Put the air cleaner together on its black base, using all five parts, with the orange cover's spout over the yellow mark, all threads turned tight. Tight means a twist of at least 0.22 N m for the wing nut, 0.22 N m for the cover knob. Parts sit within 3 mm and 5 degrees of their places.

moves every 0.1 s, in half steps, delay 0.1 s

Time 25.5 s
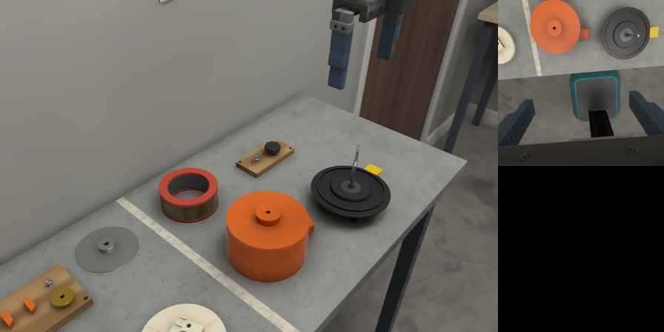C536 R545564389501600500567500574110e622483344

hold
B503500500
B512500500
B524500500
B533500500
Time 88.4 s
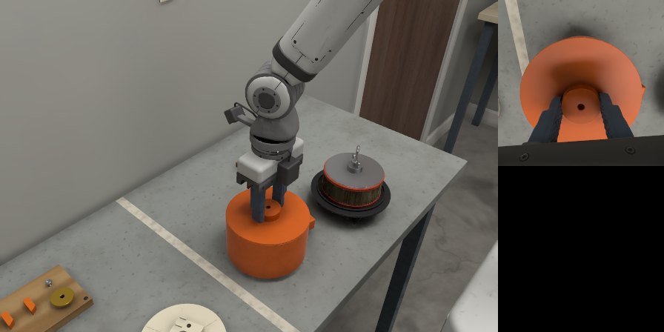C536 R517626392500600500566500575042e572496370

R517402515500494500500
R534414528500492500500
R557424544500488500500
R573428556500486500500
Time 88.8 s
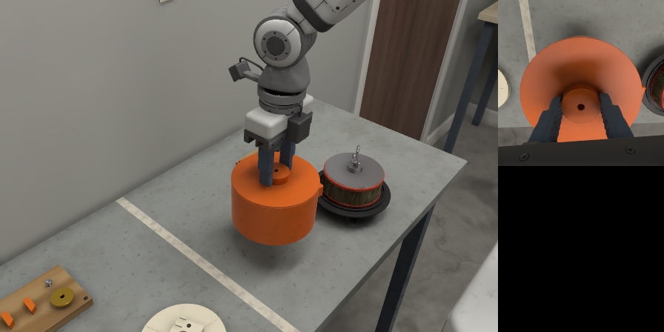C536 R523607398500600500561501579042e587488367

R584432564501484498500
R589438568501482498500
R591446569501482498500
R593456570501486498500
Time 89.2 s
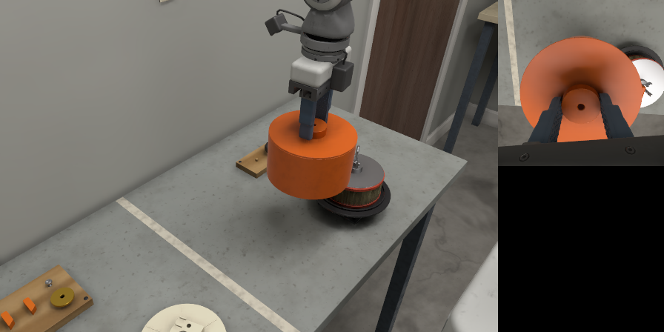C536 R539596409500600499552501585042e603483365

R588478569503488500500
R578504562501490498500
R559542548501492498500
R541572535
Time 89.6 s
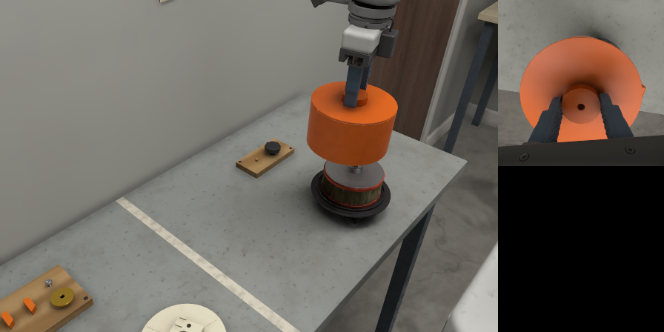C536 R556593422500600499545501589042e608483366

R521592518501498498500
R510594507
R502576501
R500550500
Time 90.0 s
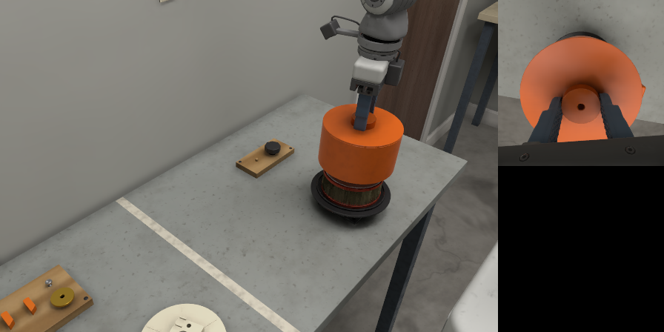C536 R560611426500600500544500590042e600486376

R501524498
hold
hold
hold
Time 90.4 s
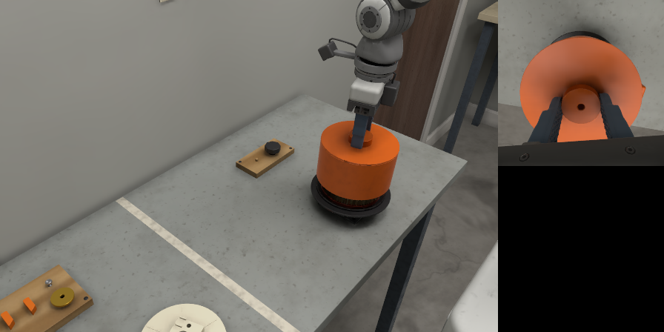C536 R560616425500600500544500590042e599487378

R500504500
R499512502
R499516502500502500500
R500514500
hold
